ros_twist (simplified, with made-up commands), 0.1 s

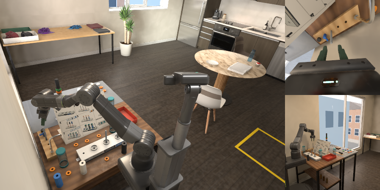R 624 465 223, 10 23 -97, -92 40 0, 36. Base. Camera -510 481 1141, 66 -50 -56, -55 -83 8

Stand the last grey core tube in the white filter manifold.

twist: {linear: {x: 0.031, y: 0.054, z: -0.084}, angular: {x: -0.04, y: -0.01, z: -0.08}}
gripper: {position: 0.036}
cmd_vel: {linear: {x: 0.000, y: 0.000}, angular: {z: 0.00}}
